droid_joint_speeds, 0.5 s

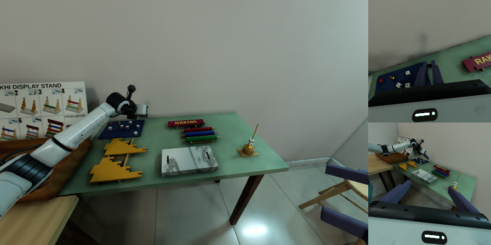R joints -10 43 44 136 -70 79 -26, 359 -233 184, 51 80 -33, 84 -55 -4, 128. L joints 56 46 -40 83 -144 66 33, 710 399 75, 76 13 -64, 17 -99 -1, 14. Torso joints 222. Base. Head 14 33. Camera 156 22 431, 81 20 -54, 24 -97 0

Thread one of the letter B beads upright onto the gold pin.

[0.00, 0.00, 0.00, 0.00, 0.00, 0.00, 0.00, 0.00, 0.09, -0.17, -0.07, 0.29, 0.20, 0.13, -0.17, 0.93, 0.000, 0.000, 0.000, 0.000, 0.00, 0.00]
